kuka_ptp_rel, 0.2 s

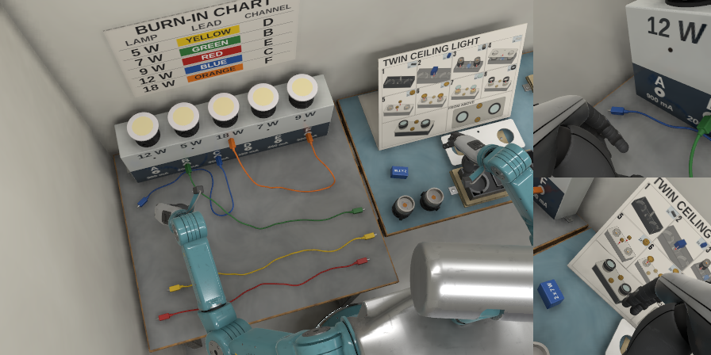R joints 24 33 -8 131 29 -105 27, 443 -271 154, -8 0 -100, 100 0 -8, 96, tips 15 -12 123, 21 106 124, 4 106 125. L joints 23 33 6 96 19 -80 74, 547 458 81, 34 -35 -87, -39 -90 21, 18, tips 15 -24 124, 15 -70 125, 7 -44 74. Torso joints 281. Base. Camera 63 342 1445, 35 -9 -93, -27 -96 -1

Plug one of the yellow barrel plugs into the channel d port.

L: PTP_REL {A1 -2.06, A2 3.07, A3 -1.50, A4 2.16, A5 0.31, A6 -0.36, A7 -4.89}
L: GRIP(18.9)
